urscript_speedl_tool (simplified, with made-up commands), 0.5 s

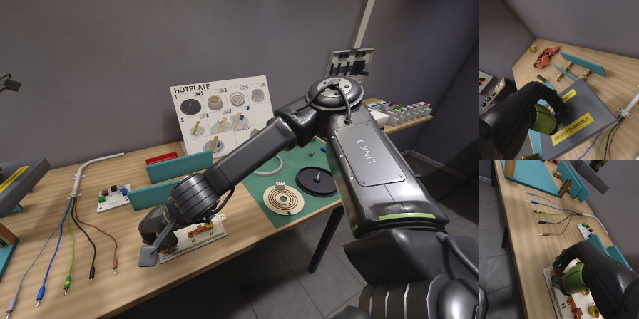R -176 438 249, 0 100 -1, -93 0 36, 15, tips 15 32 124, 24 62 126, 6 62 125, -10 40 63, -21 39 57. L -542 276 315, 0 100 -1, 99 0 16, 9, tips 16 -35 123, 24 -60 125, 6 -59 125, -10 -43 56, -22 -41 51. Base. Head -32 36. Camera 1322, 0 59 81, 100 0 0

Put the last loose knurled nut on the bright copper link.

right: speedl(in_tool([-0.067, -0.034, -0.045, 0.00, 0.00, 0.05]), a=5)
right: rq_move(255)
right: set_thumb([-0.003, -0.013, 0.006])
right: set_index([0.002, 0.006, 0.004])
right: set_middle([0.001, 0.004, 0.003])
right: set_ring([0.000, 0.000, -0.006])
right: set_little([-0.001, 0.003, -0.006])
left: speedl(in_tool([0.000, -0.001, 0.000, 0.00, 0.00, 0.00]), a=5)
left: rq_move(255)
left: set_thumb([-0.001, 0.002, 0.002])
left: set_index([0.000, 0.000, 0.000])
left: set_middle([0.000, 0.003, -0.003])
left: set_ring([0.000, 0.000, 0.000])
left: set_little([0.000, 0.000, 0.000])
set_base([0.000, 0.000, 0.000])
set_head([0.00, 0.00])
